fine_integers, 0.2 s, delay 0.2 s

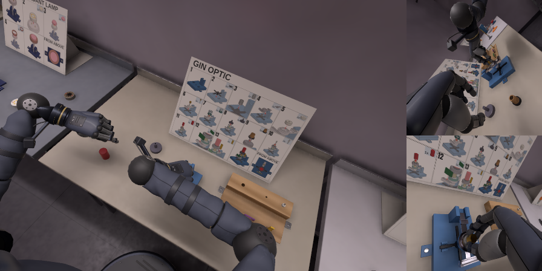R 451 67 973, 1 1 -100, 87 -50 0, 10, tips 15 34 125, 24 59 126, 6 59 125, -10 42 56, -22 42 51. L 408 325 1032, 38 -31 -87, -21 89 -41, 22, tips 15 -21 124, 15 -73 125, 7 -43 74, -10 -40 66, -22 -39 59. Camera 216 -89 1647, 53 22 -82, 53 -84 12
45117,6698,97283,-27196,-15671,-143,965,1462,3436,12450,2393,5874,12593,583,5927,12514,-1044,4248,5592,-2195,4153,5101,40829,32513,103164,-4012,27222,-5313,2201,1451,-2110,12404,1488,-7292,12542,653,-4331,7373,-951,-4049,6600,-2169,-3948,5943

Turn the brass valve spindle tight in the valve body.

45109,6678,97271,-27386,-15395,-19,0,1771,4338,12200,2294,5278,12394,583,5478,12315,-1066,4273,5559,-2154,4150,5101,40843,32480,103198,-4010,27221,-5309,2195,1470,-2179,12406,1481,-7298,12539,648,-4348,7294,-951,-4050,6605,-2157,-3949,5953
